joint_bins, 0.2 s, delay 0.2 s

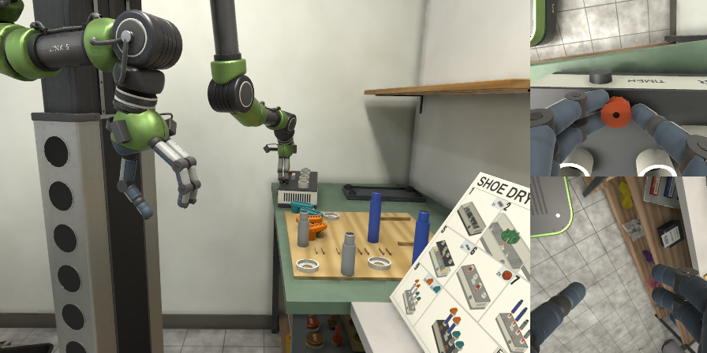R joints -1 -46 139 0 -111 1, 199 -219 239, 37 0 -93, 93 0 37, 60, tips 0 -39 145, 12 38 146, -12 38 146. L joints 81 2 80 -15 -44 -157, 133 667 94, 0 -1 -100, -12 99 -1, 19, tips 0 19 145, 12 -17 146, -12 -17 147. Torso joints 839. Base. Camera 520 -685 396, -32 92 -21, 94 33 1

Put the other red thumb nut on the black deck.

128 128 128 128 128 128 121 128 128 128 128 128 128 128 128 128 122 142 111 110 77 204 69 128 128 128 128 126 128 128 126 128 128 128 128 128
